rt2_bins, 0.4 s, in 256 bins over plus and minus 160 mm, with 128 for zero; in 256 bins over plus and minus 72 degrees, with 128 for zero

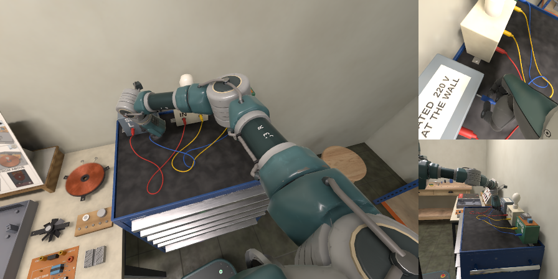R 670 -11 993, 34 38 -86, -18 -87 -46, 2, tips 19 34 106, 18 57 108, 7 45 62, -10 44 56, -22 42 51. Base. Head -25 52. Camera 125 -33 1565, 56 -26 -79, -42 -91 0

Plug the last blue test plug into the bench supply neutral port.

0 134 127 128 128 128 128 255 128 128 128 128 128 128 128 128 128 128 128 128 128 128 128 128 128 128 128 128
